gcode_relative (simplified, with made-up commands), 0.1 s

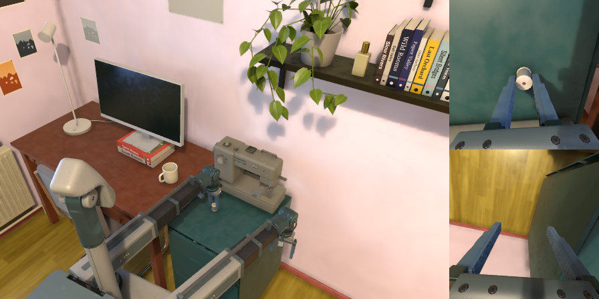R 588 -356 28, 0 0 -100, 0 100 0, 80. L 707 42 29, 10 -1 -99, 14 99 0, 27. Camera -418 -552 1361, 72 34 -61, 44 -90 1

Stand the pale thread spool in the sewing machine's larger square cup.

T1 G91 G1 X-0.4 Y-0.3 Z1.4
T2 G91 G1 X-0.1 Y0.2 Z1.0 A0.0 B0.0 C0.0 S20.8
